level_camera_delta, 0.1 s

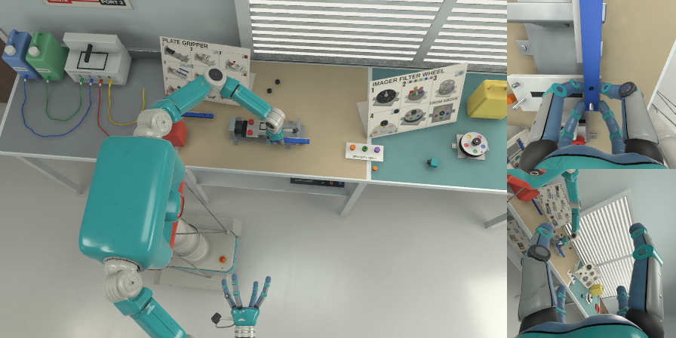R -100 1282 93, 0 7 100, 93 -37 2, 126, tips 0 -73 123, 72 0 123, 0 72 123, -72 0 123. L -3 1749 754, 2 100 1, 64 0 -77, 28, tips 0 21 123, 21 0 123, 0 -21 123, -21 0 123. Base. Camera 1814, -6 94 33, 100 6 0

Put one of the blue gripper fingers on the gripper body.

R500500500 L500502500500500500504t500502499i503500499m500497499r497500499 B500500500
